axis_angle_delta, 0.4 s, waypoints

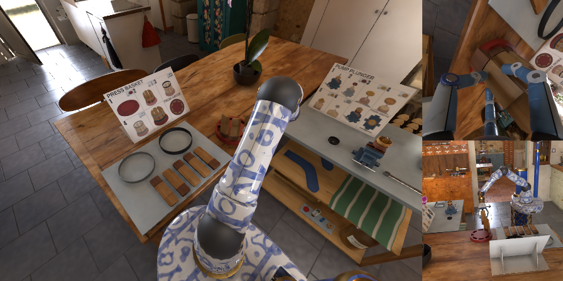R 311 -497 923, 58 1 -81, 81 0 58, 37, tips 0 -19 142, 29 9 145, -29 9 145. Base. Camera -5 96 1586, 46 -46 -76, -70 -71 0

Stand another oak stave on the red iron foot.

position: 2.4 -3.7 -1.7; rotation: -0.03 -1.00 -0.04 8.6; gripper: 2.2; thumb: 0.0 0.0 0.0; index: -2.0 -0.3 -0.7; middle: 1.9 -0.3 -0.7
base: 0.0 0.0 0.0
